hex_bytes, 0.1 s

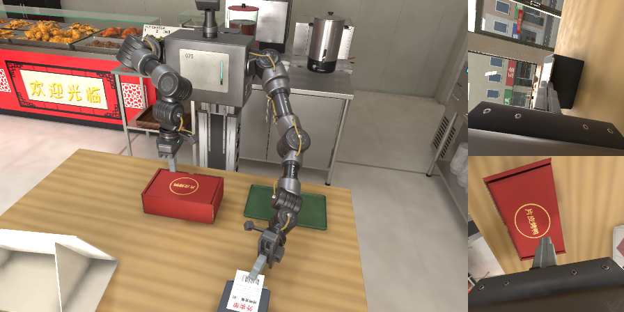R -183 646 919, 0 100 1, -19 1 -98, 0. L 80 754 574, -48 14 -87, 6 99 12, 0. Base. Camera 836, 2 54 84, 100 -4 0

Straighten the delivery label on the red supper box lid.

800800800800800800FFF80A7607A9800800800FFB800800800
